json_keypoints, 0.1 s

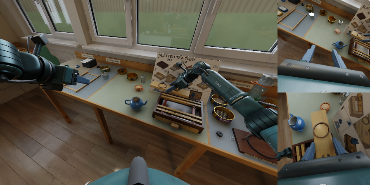R 636 -197 930, 30 54 -79, 87 -49 0, 55. L 444 229 1108, 73 -13 -67, -18 -98 0, 56. Base. Head 0 39. Camera 114 -1 1317, 78 0 -63, 0 -100 0
{"right": {"points": [599.5, -261.4, 1024.6, 603.0, -178.7, 929.9, 668.7, -215.5, 930.1]}, "left": {"points": [357.0, 244.8, 1189.2, 437.4, 191.6, 1108.4, 450.9, 265.9, 1108.3]}, "base": [0.0, 0.0, 0.000], "head": [-0.002, 0.682]}

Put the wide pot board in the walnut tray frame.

{"right": {"points": [600.3, -260.5, 1024.6, 607.9, -180.4, 929.7, 664.9, -212.4, 929.9]}, "left": {"points": [357.7, 245.9, 1188.7, 438.0, 192.5, 1107.9, 451.6, 266.8, 1107.7]}, "base": [-31.9, -13.8, -0.049], "head": [0.000, 0.682]}
